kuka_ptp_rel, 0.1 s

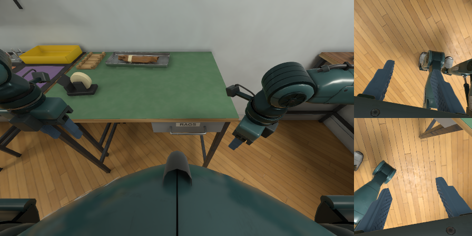R joints 103 58 -100 140 89 -85 33, 315 -192 892, 11 -2 -99, 75 -66 9, 66. L joints 99 84 -88 134 98 -97 50, 306 319 923, 0 0 -100, 0 -100 0, 55. Torso joints 309. Base. Head 0 50. Camera 106 0 1232, 64 0 -77, 0 -100 0

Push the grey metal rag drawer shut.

R: PTP_REL {A1 0.46, A2 2.53, A3 0.46, A4 -0.61, A5 2.25, A6 -0.99, A7 0.20}
R: GRIP(69.2)
